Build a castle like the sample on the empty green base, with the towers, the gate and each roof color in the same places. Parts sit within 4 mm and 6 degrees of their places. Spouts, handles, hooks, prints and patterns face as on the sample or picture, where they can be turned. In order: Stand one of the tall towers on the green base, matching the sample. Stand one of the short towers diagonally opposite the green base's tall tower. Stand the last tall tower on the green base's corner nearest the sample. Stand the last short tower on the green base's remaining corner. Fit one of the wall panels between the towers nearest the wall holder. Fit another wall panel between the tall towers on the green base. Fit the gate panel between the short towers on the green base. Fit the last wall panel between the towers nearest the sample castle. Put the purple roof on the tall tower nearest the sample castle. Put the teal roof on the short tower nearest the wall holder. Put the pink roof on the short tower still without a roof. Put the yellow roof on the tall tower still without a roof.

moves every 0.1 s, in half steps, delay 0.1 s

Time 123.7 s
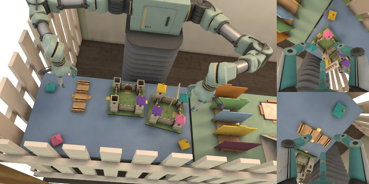C560 R430742398501600502501498600067t500458647i536521647m464521647e404678462 L593710357500600500457500410068t500542647i536479647m464479647e650664395

R378546531509498502500
R403552525
R430554518
R462548512502500501500
R483536506
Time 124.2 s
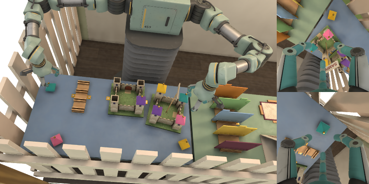C560 R407752403500600508500492600067t500458647i536521647m464521647e404680468 L593710357500600500457500410068t500542647i536479647m464479647e650664396

R497520503
hold
hold
hold
hold
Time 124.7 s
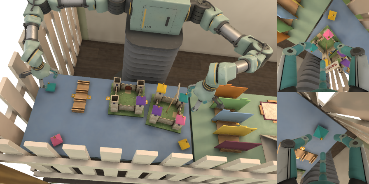C560 R405757404500600509500491600067t500458647i536521647m464521647e404681467 L593710357500600500457500410068t500542647i536479647m464479647e650664396

hold
R504496501
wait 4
R504508501
R506522499498498500500
R506546499
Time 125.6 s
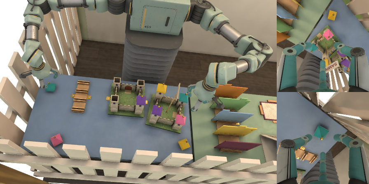C560 R405758404500600509500491600067t500458647i536521647m464521647e404681467 L593710357500600500457500410068t500542647i536479647m464479647e650664396

R504566499
R502576501
R500574502
R500560502e505514470
R502542501t500504500i496498500m504498500
